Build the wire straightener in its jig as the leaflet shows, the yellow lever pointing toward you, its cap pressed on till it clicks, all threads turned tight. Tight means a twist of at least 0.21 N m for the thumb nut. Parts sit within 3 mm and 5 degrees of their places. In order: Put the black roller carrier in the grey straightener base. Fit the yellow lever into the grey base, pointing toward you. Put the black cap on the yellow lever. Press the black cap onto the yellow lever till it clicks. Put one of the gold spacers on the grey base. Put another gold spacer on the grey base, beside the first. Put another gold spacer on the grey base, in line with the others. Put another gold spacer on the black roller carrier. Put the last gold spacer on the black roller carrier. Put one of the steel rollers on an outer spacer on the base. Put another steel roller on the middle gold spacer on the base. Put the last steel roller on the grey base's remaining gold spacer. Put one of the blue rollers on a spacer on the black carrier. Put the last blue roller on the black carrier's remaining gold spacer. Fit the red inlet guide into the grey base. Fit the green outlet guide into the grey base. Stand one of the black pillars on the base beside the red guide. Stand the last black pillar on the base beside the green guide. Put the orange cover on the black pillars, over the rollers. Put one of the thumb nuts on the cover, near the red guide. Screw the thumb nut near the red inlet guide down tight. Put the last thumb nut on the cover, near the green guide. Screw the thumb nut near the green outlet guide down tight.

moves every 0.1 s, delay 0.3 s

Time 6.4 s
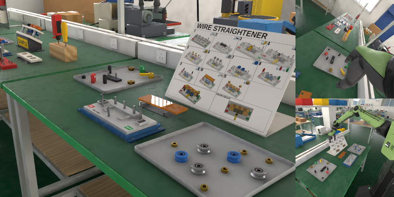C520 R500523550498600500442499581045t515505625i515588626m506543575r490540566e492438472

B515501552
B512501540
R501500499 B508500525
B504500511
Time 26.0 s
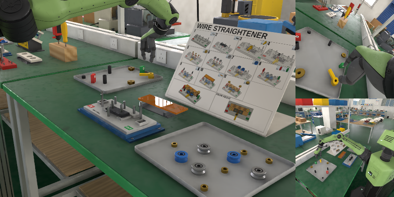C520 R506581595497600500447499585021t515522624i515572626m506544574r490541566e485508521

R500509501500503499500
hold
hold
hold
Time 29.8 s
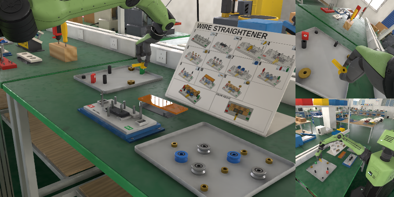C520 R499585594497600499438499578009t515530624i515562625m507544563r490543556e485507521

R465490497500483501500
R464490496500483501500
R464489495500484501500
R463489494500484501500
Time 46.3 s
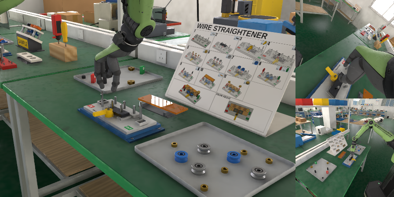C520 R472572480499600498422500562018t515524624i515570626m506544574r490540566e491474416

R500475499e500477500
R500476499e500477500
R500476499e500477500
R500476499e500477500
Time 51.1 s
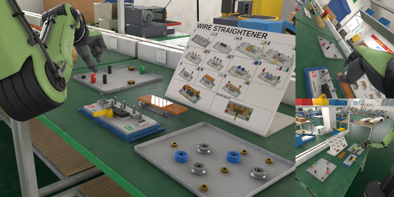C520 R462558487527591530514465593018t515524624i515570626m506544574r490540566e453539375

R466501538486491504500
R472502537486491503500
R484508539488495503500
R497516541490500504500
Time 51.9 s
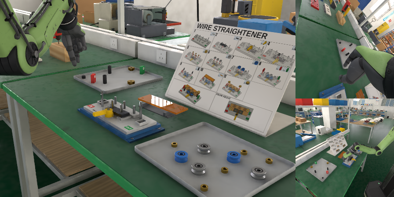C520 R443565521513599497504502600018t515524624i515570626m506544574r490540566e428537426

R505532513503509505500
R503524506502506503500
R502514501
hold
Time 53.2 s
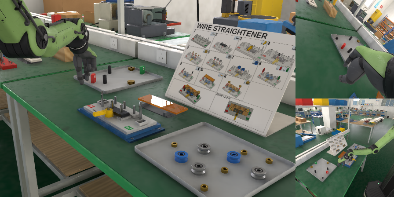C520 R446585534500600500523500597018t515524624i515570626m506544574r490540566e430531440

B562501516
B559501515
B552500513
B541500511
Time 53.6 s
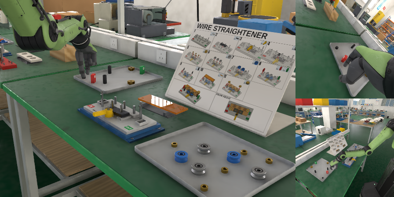C520 R442585560500600500519500598018t515524624i515570626m506544574r490540566e431531463

B528500507
B513500504
hold
hold
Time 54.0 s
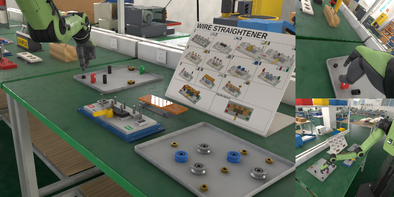C520 R438586585500600500515500599018t515524624i515570626m506544574r490540566e430530487

hold
hold
hold
hold
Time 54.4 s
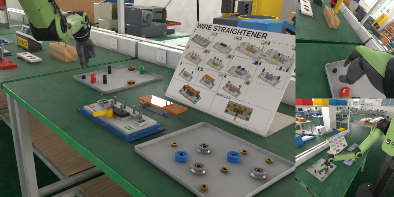C520 R437585588500600500515500599018t515524624i515570626m506544574r490540566e430530491

hold
R497507502500499500500
R494517506
R493523508500498500500
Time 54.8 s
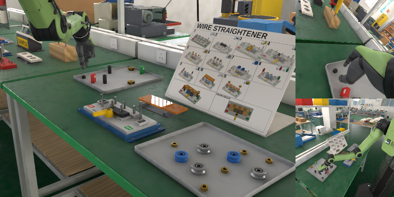C520 R437585588500600500515500599018t515524624i515570626m506544574r490540566e430531491

R493523507500498500500
R495519503
R498513500
R499507499
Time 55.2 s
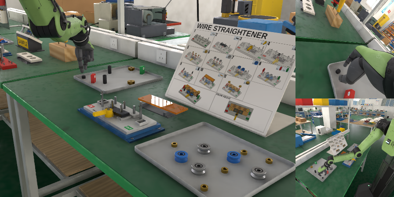C520 R435591590500600500513500599018t515524624i515570626m506544574r490540566e429528494

hold
hold
hold
R500500500t500504500i500494499
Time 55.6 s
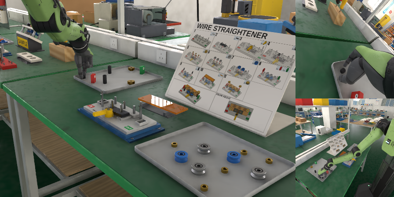C520 R434597591500600500512500599018t515524624i515570626m506544574r490540566e429526497

hold
Rt500504500i500494500
Rt500503500i500496500
Rt500503500i500496500
Rt500503500i501495500
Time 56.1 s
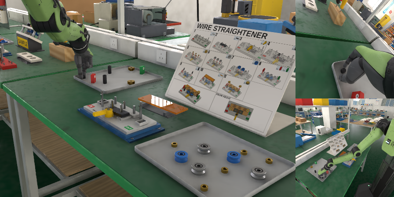C520 R434597591500600500512500599013t515527624i515566625m506544574r490540566e429525497

Rt500504500
Rt500504500i501495500
Rt500499500i500499500
R500500500t501507498i501492497m500500499r500500499
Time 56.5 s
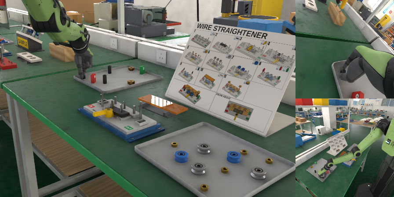C520 R434597591500600500512500599007t515530624i516561625m506544574r490540566e429525497

Rt501515495i502485494m501500497r500500497
Rt502521493i503481492
Rt502517494i503485494m500500497r500500497
Rt501510496i501492497m500500497r500500497
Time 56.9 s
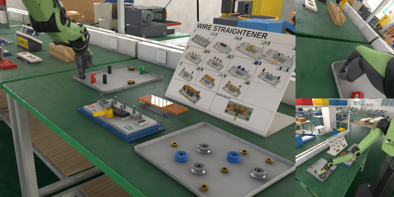C520 R434597591500600500512500599005t515531624i516559626m506544574r490540566e429525497

Rt500509497i501490496m500500497
Rt500510497i501488496m500500497r500501497
Rt501511496i502487495m500500497
R501495498t501512496i502487494
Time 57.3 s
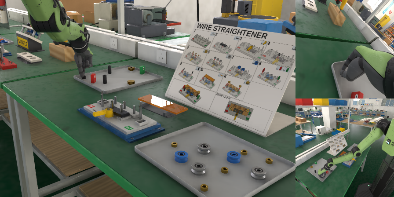C520 R434597591500600500512500599000t516538622i518554624m506544570r490541562e429525497

R501483495500501500500t501513495i503486493r500501499
R503475486500502500500t502514494i503485493
R506475471500503500500t502516494i503485493
R509479458500504500500t502517493i502484492m500501499r500500499
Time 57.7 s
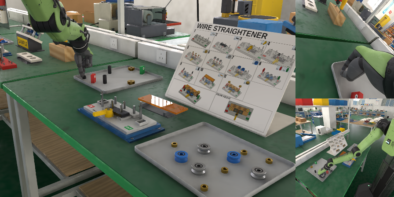C520 R434596591500600500512500599000t516538623i517553624m507544566r490541559e429526497

R510482451500505500500
R511483449499506500500t503519492i501482491m500501499
R510483448499506500500t504519492i503482491m500500499r500501499
R510483448499505500500t502498503i499504503m500499510r500498509
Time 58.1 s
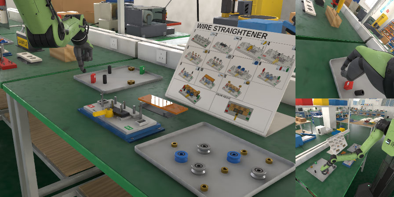C520 R436587583500600500515500599000t515539622i520551624m507544566r490542558e430536483

R507488461499504500500t503499503i499503503
R503494481t503501502i499501502
Rt502503499i500497499r500500502
Rt502515495i502485494m500500498r500500498
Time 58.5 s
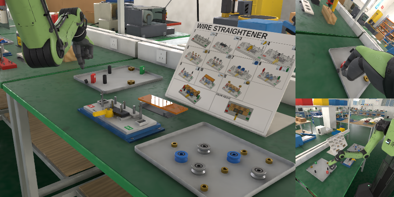C520 R440579559500600501523500597000t512541622i518550624m507544567r490542559e433544462

R500499500500500500500t503521492i504480491m500500497r500500497
R503491495500499498500t502514495i502489495r500500498
R507484488500498496500t502498498i500508500m500500501r500500501
R511488474500497494500t502484500i498522502m500500502r500500502
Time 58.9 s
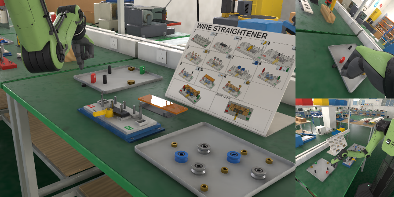C520 R441577554499600500525500597000t514539624i517549625m507544574r490540566e434545458

R514498459500496493500t501482501i499520501r500500502
R518505450503497493500t500486501i499513500
R524506450506499494500t500495500
R529506452508500495500i499501500
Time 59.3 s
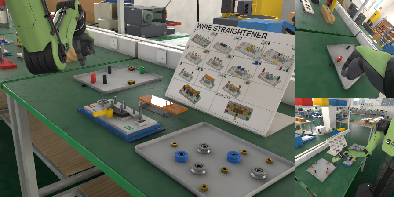C520 R443573549504600500523499597000t515537623i517557625m507544573r490540565e437545454

R532504455509500497500
R533502456508497498500
R533500458506493500500
R530497463504489502500
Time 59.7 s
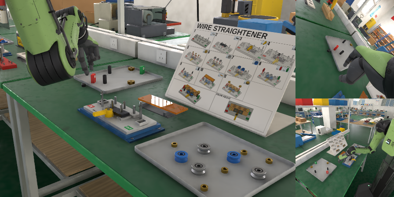C520 R452575528514599508520490597018t515524624i515570626m507544574r490540566e449542429

R526496471500486504500
R524497480496486505500
R523498487493486505500
R524499493491487505500t500501500
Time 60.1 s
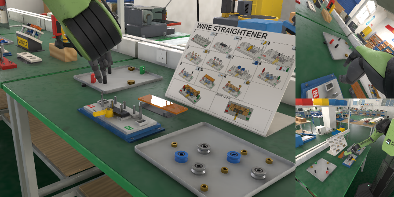C520 R465575511513597518511480597019t515524624i515571626m507544574r490540566e478518409

R526500497489487504500
R521500500491491502500
R510499501495496501500
hold
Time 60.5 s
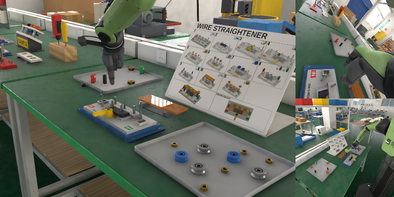C520 R475574504503599512492488599018t515524624i515571626m507544574r490540566e502486420

hold
hold
hold
R500499501500500499500
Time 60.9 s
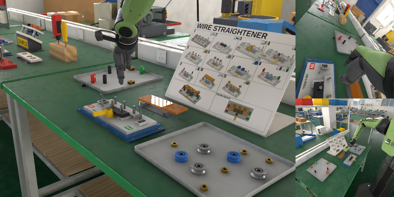C520 R480574504499600504484496599018t515524624i515571626m507544574r490540566e506474432

R498496502499500496500
R497493502497500493500
R500494500495500493500
R505499498494499495500
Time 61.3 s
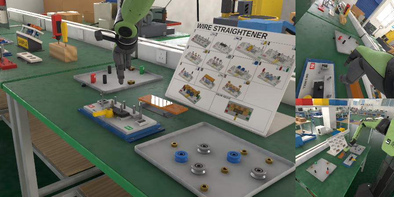C520 R480574504500600504484497599018t515524624i515571626m507544574r490540566e506474432

R510505499496495500500
R515509499499491506500
R527512494500488509500
R538513487501487508500
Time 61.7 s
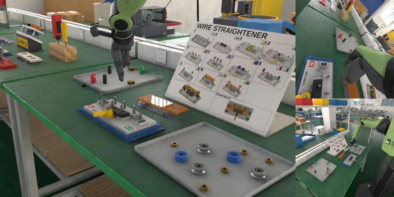C520 R481572503509600497484504599018t515524624i515571626m507544574r490540566e508468440

R544511480501488506500
R543509474501489504500
R539507468500490503500
R534505463500490503500
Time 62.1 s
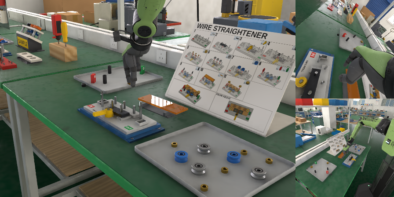C520 R491577501499600498468502595018t515524624i515571626m507544574r490540566e507468439

R525503458500489504500
R516503455499488503500
R511507464500493499500
R508512477501498495500
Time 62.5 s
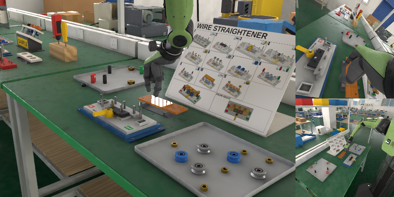C520 R506580490495600498456499590018t515524624i515571626m507544574r490540566e507472434

R503512490501502494500
R499509497501503496500
R498505501501502498500
hold
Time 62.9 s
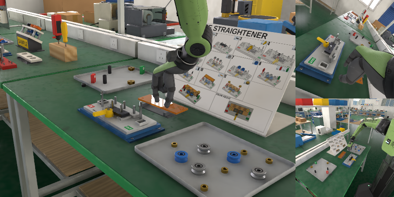C520 R512582474493600498445498583018t515524624i515571626m507544574r490540566e506474428

hold
hold
B500500503
B502500511
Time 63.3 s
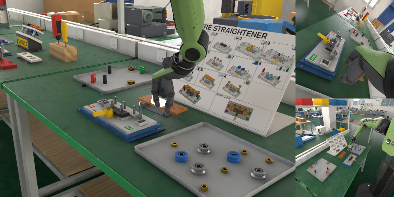C520 R512586472499600500447500585018t515524624i515571626m507544574r490540566e505475426

B504500523
R499500502 B506500535
B507500547
B509500557
B511501565
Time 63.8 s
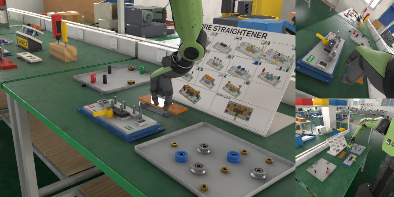C520 R511585476499600500445499583018t515524624i515571626m507544574r490540566e505475430

R499499501 B512501572
B513501577
B513501580
R499500500 B513501581
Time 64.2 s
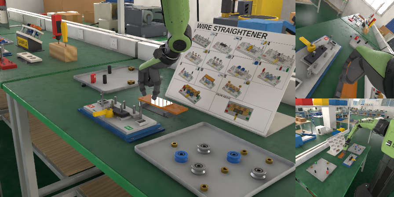C520 R501585500499600500433499574018t515524624i515571626m507544574r490540566e503475454

B513501580
B513501577
B512501573
B511501566
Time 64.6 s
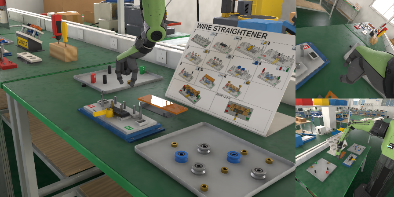C520 R481585532499600499417500556018t515524624i515571626m507544574r490540566e493475487

R500500499 B510501558
B508501548
B506500537
R501500499 B504500525
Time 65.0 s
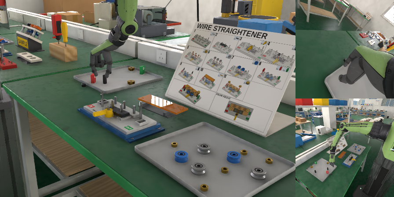C520 R459585554499600499408500540018t515524624i515571626m507544574r490540566e478475515

R502500499 B502500513
R502500499
hold
hold
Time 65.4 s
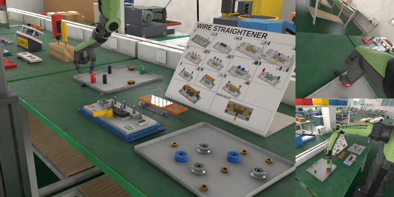C520 R441585566499600499404500527018t515524624i515571626m507544574r490540566e467475528

hold
hold
R499503500500504500500
R499506499499509500500
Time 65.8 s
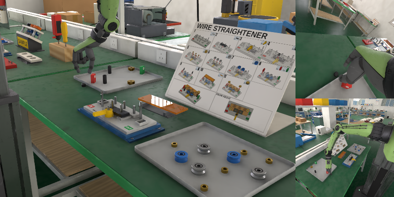C520 R440585567499600499403500526018t515524624i515571626m507544574r490540566e466475529

R499508499499514500500
R499510499499516500500
R499511499499517499500
R499511499499518499500
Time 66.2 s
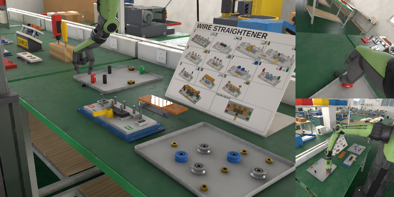C520 R440587567499600499405500532018t515524624i515571626m507544574r490540566e467476527

R498512499499518500500
R499512499500517500500
R499513499502515499500
R500513499502514499500
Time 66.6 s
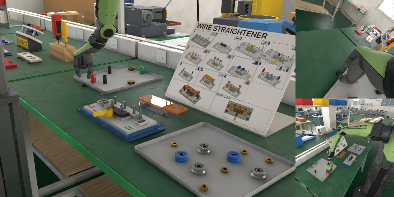C520 R440590567500600497414501551018t515524624i515571626m507544574r490540566e469481522

R500511499502511499500
R499508499502507499500
R499504500
hold
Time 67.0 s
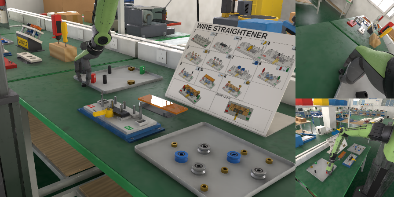C520 R439596566499600498430501572018t515524624i515571626m507544574r490540566e471487515

R500500500500500500500
hold
Rt500503500i500495499
Rt500504500i500494499
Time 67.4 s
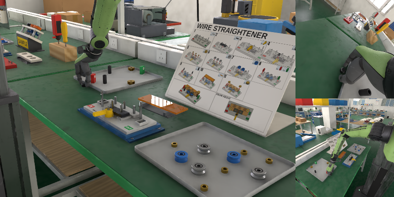C520 R439598566500600500435500576018t515524624i515571626m507544574r490540566e471490512

Rt500504500i500495500
Rt500504500i500497500
Rt500503500i500496500
Rt500503500i501496500
Rt500503500i501496500
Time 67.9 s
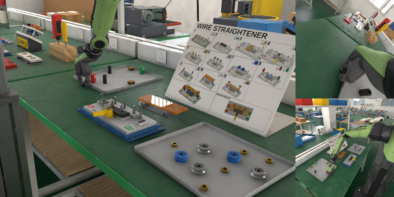C520 R439598566500600500435500576013t515527624i515566625m507544574r490540566e471490512

Rt500504500i501496500
Rt500499500i500499500
Rt501509497i501490496m500500499r500500499
Rt502520493i503480492m500500497r500500497
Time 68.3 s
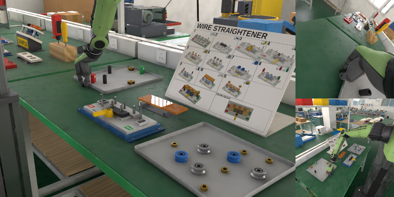C520 R439598566500600500435500576006t515531624i516562626m507544574r490540566e471490512

Rt503528489i505474488
Ri505476489m500500497r500500497
Rm500500497r500500497
Rm500500497
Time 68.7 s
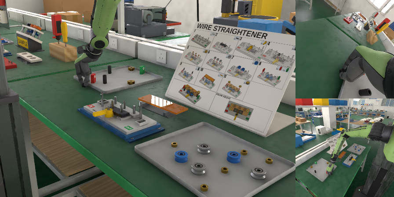C520 R439598566500600500435500576004t515533624i516559625m507544573r490540565e471490512

Rm500500497r500500497
R500500500
Rm500500497r500501497
hold
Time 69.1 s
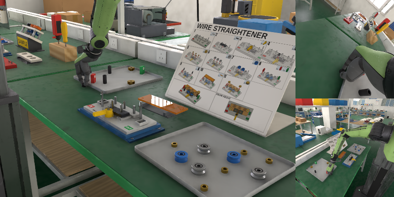C520 R439598566500600500435500576002t515534624i516557624m507544569r490540561e471490512

Rm500500497r500501498
Rt503523491i504481492r500501499
R500501500t501510497i501492497m500500499
R499502500t500499500i499500500m500500502r500499501
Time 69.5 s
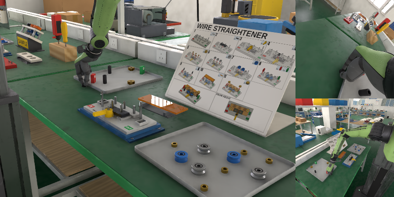C520 R439598566500600499435501576002t515534624i516557624m507544566r490541557e471489513

R499502500501501500500t501497500i496502499m500500502r500499501
R500503500500502500500t501497500i498503500
R501503500500502500500t502497500i499503500
R500503500500502501500t501497500i499502500
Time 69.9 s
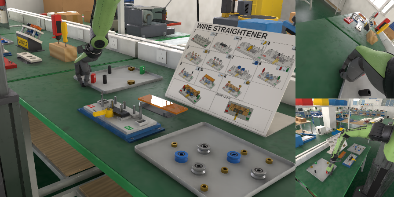C520 R439598566500600500435500576003t513533624i517558625m507544564r490542557e471490512

R500502500501502500500
R500500500500500500500i499502500m500500502r500500503
Ri500501500
R500500500m500500502r500500503
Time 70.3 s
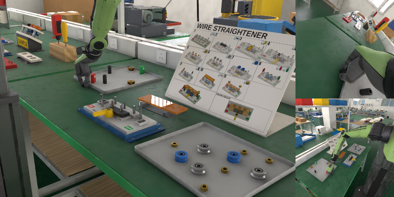C520 R439599566500600500437500578009t515529624i516561624m507544566r490541557e471491511

Ri500501501m500499503r500499503
Rt500500501m500499503
Rm499500502r500500502
Rm499500505r500500503
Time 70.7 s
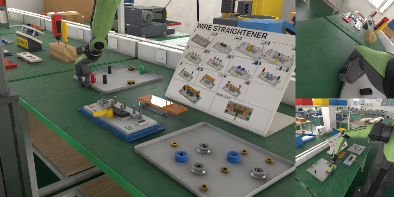C520 R439599566500600500437500578011t515528624i516563624m507544568r490541560e471491511

Rt500505500i500496500r500500503
R500500500t500506500
R500499500t500507500i500495500
R500500501t500508499i500495500
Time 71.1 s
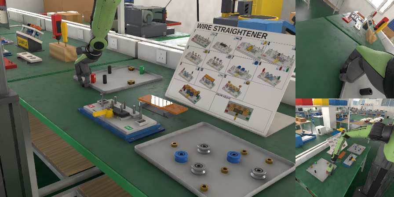C520 R439599566500600500437500578011t515528624i515563625m506543570r490540563e471491511

Rt501506498i501494498m500500499
Rt502516494i503484493m500500497r500501498
Rt503526489i505475488r500500497
Rt503529488i505474488m500500497r500500497
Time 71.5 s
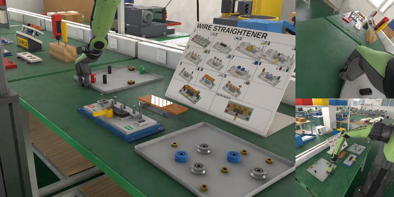C520 R439599566500600500437500578005t515532625i515561626m506543575r490540566e471491512

Rm500500497r500500497
R500495500499497500500m500500497r500500497
R499490500497493500500t504527489m500500497
R498483501494490500500m500500497r500501497
